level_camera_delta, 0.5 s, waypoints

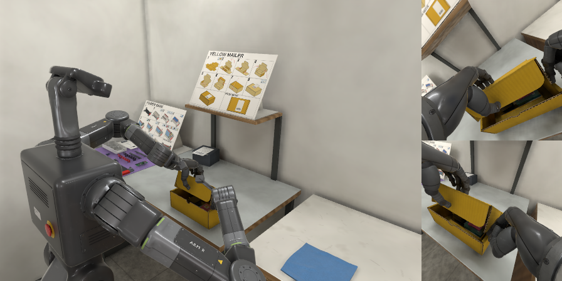R 15 630 998, -36 85 39, 52 -17 84, 0, tips 21 44 81, 18 46 123, 6 44 74, -10 40 67, -22 39 60. L -69 584 1106, 17 97 17, -68 24 -69, 50, tips 14 -16 124, 21 -81 125, 4 -82 125, -12 -79 121, -27 -81 109. Base. Camera 720, 0 34 94, 100 0 0

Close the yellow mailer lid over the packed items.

R499516497497500501500t501499501i500498500m500500500r500500500l500500500 L497517498512499489481t501494500i500504500m500504500r500503500l500503500 B500500500
